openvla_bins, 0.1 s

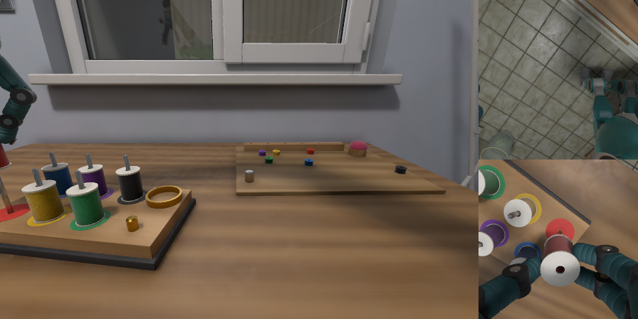R -307 -30 249, 0 94 34, -85 18 -49, 23, tips 0 -21 145, 12 20 146, -12 19 146. L -467 -241 -171, 0 94 34, 83 -19 53, 126, tips 0 75 145, 12 -74 147, -12 -74 147. Base. Head -34 20. Camera 195, 0 -94 -34

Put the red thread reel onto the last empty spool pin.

127 136 131 128 128 128 17 128 128 128 128 128 128 128 128 128 128 128 128 128 128 128 255 128 128 128 128 128 128 128 128 128 128 128 128 128 128
